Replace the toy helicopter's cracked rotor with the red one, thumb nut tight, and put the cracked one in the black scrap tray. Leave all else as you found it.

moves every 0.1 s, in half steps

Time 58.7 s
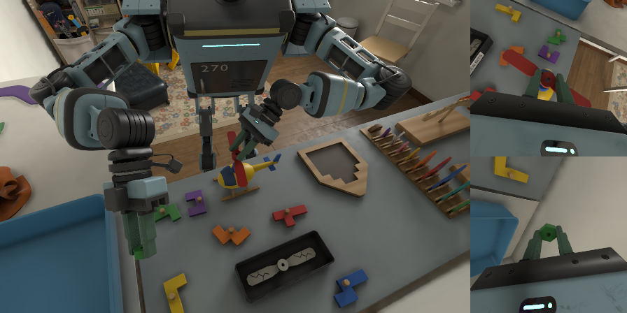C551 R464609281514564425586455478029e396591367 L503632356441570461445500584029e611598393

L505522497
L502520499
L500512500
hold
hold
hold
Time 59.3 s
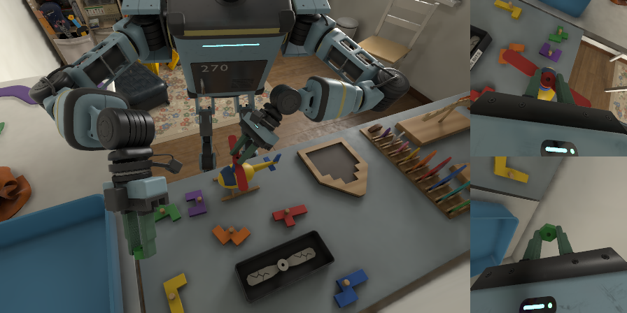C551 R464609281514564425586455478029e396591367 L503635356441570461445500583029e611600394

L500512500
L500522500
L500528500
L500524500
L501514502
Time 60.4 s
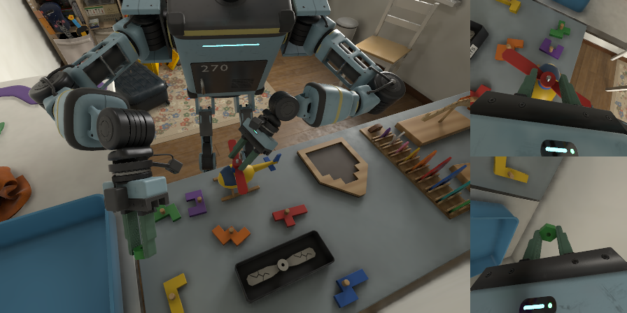C551 R464609281514564425586455478029e396591367 L503641356441571461445500583046e611604395

hold
R502502503 L501496502
R512508518506498506500 L508476505
R525516539514494510500 L518456510e520466506
R538522559520490513500 L544456519498504501500e546460530
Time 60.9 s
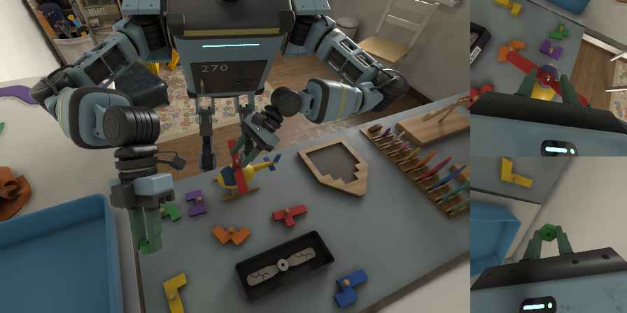C551 R467611285513568428588459477029e397591366 L505636357441571461445500583046e613600395

R547528572524488515500 L569472529498510504503e569468562
R551532579527486516500 L587498534499512506500e579480589
R553532582528486518500 L593518537499514506500e577484605
R552532583530486516500 L593528537498514504500e569484610
R552532583529484515500 L592530536496514505504e557482611
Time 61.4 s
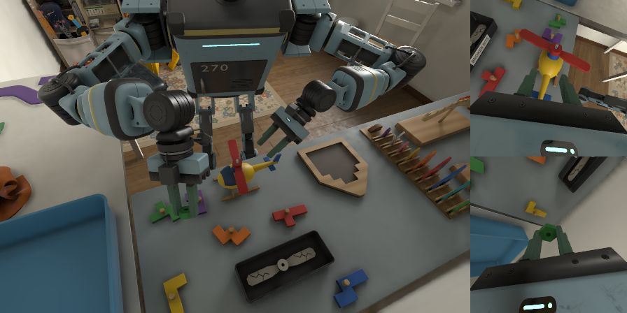C551 R480619306510585448596478481029e405590363 L527636366434568466454500589048e632594419

R551532582528482513500 L587528534498514504500
R551532582530484514500 L579524530498512504500
R550532584530484514500 L560518523498510504500
R552532583529482512500 L540514514499508503500
R552530583530482509500e547498491 L519508507
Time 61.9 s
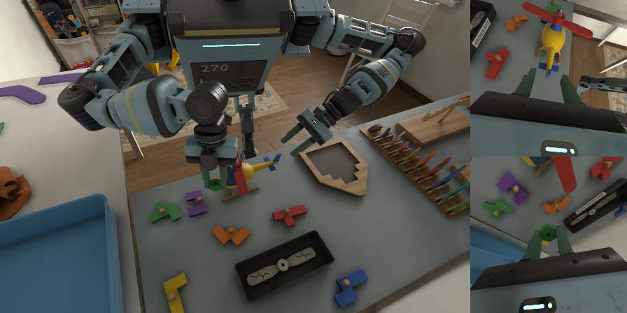C551 R493628328505596474600493493029e417591360 L546642373429564472463500593050e640591440

R551528582529482508500e547490491
R546526575526484507500e546498494
R542524568525486505500e544496495 L500500500
R531516551519488504500e531488497
R520512535514492503500e521492499
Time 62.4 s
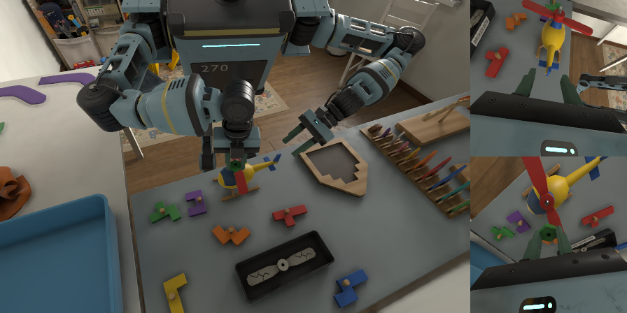C551 R505634347500600497600500506029e428589358 L546642373428564472464500593050e640591440

R511506517
R503502505
hold
R500500500
R499500503 L497502499500500500483
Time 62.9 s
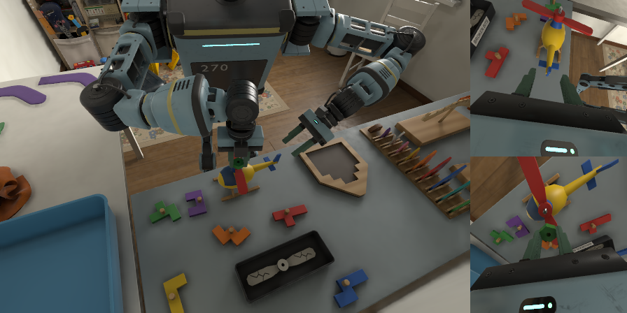C551 R506635350500600500600500507029e430589358 L546642373429564472464500593049e640590440

R499504520 L486516497
R497508535 L473530496500500500481
R497512535 L470536493
R499512527 L471534492
R499516517 L476530492
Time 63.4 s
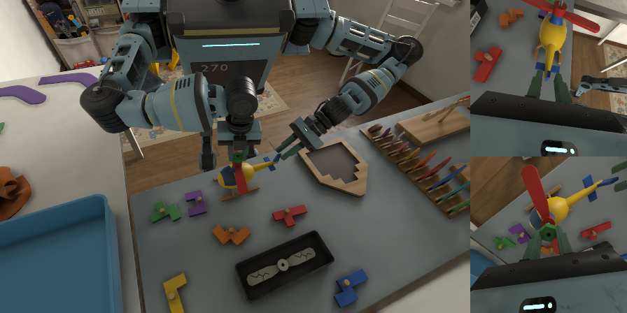C551 R505637357500600500600500508029e429591358 L539650372428564472464500593024e638595434

R500518507 L481524493
R500520500 L491514497
R501518497
L500500500
hold
